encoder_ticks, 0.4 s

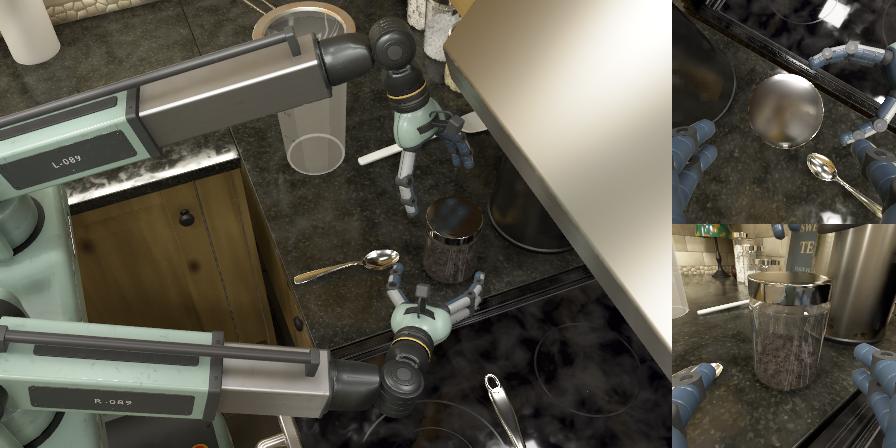R joints 17 74 122 82 -66 -17, 698 -137 61, 61 76 -24, 79 -61 9, 116, tips 0 -67 145, 12 66 146, -12 66 146. L joints -12 102 244 16 -86 41, 734 -42 178, 19 -32 -93, -88 -47 -2, 114, tips 0 66 145, 12 -65 147, -12 -65 147. Torso joints 674. Camera 354 -750 1045, 18 61 -77, 94 -34 -5
2240,2890,122,2982,1302,1854,116,0,-67,145,12,66,146,-12,66,146,1914,3206,244,2232,1065,2513,114,0,66,145,12,-65,147,-12,-65,147,674

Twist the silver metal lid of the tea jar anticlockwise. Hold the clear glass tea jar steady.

2233,2862,126,3041,1312,1870,116,0,-67,145,12,66,146,-12,67,146,1914,3194,248,2260,1074,2501,115,0,66,146,12,-65,147,-12,-65,147,674
